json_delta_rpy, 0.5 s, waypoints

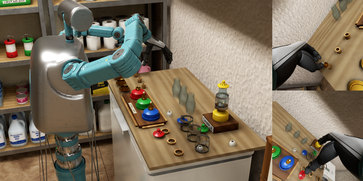R 445 -193 347, 0 0 -100, 100 0 0, 96, tips 15 -12 123, 21 106 124, 4 106 125. L 496 394 113, 0 0 -100, -94 35 0, 16, tips 16 -31 124, 21 -62 125, 4 -62 125. Base. Camera -38 -1675 957, 22 87 -44, 97 -26 -2

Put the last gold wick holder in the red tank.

{"right": {"position": {"x": 0.4, "y": 0.4, "z": 0.3}, "rotation": {"roll": 0.0, "pitch": 0.2, "yaw": 0.0}, "thumb": {"thumb_x": -0.1, "thumb_y": 0.1, "thumb_z": 0.0}, "index": {"index_x": 0.0, "index_y": -0.1, "index_z": 0.0}, "middle": {"middle_x": -0.1, "middle_y": -0.1, "middle_z": 0.0}}, "left": {"position": {"x": 0.2, "y": 0.9, "z": -6.0}, "rotation": {"roll": 0.1, "pitch": 0.0, "yaw": 0.0}, "grip": 0.16, "thumb": {"thumb_x": 0.0, "thumb_y": 0.2, "thumb_z": 0.0}, "index": {"index_x": 0.0, "index_y": -0.1, "index_z": 0.0}, "middle": {"middle_x": 0.0, "middle_y": -0.1, "middle_z": 0.0}}, "base": {"forward": -0.2, "left": 0.2, "turn_left": 0.0}}
